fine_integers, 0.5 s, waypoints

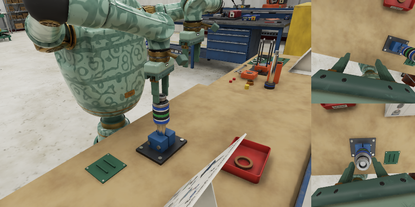R 386 -75 215, 0 -1 -100, 18 -98 1, 52. L 354 164 266, 0 0 -100, 1 -100 0, 75. Base. Camera 787 -565 510, -58 67 -46, 77 64 -4
38601,-7532,21462,31226,2854,50,5212,35383,16446,26627,-31373,-153,11,7528,0,0,0

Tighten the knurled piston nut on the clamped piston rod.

38555,-7554,21466,31329,-1040,106,10,35389,16418,26668,-31422,-23,4,7528,14,-4,1
